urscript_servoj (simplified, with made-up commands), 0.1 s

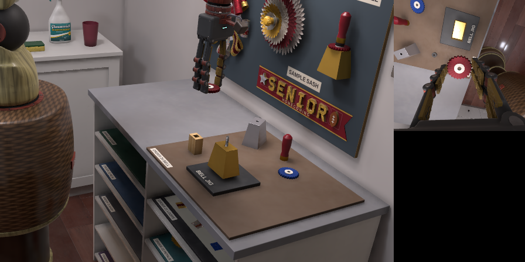R joints 3 7 24 96 0 53 -136, 562 -28 263, -1 1 -100, -74 -67 0, 55. Torso joints 255. Base. Camera 401 -1279 714, 10 90 -43, 99 -7 9
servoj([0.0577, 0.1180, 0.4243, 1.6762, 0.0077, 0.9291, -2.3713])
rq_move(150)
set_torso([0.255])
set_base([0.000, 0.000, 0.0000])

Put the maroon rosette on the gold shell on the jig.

servoj([0.1140, 0.2078, 0.4288, 1.6027, 0.0036, 0.9020, -2.2998])
rq_move(167)
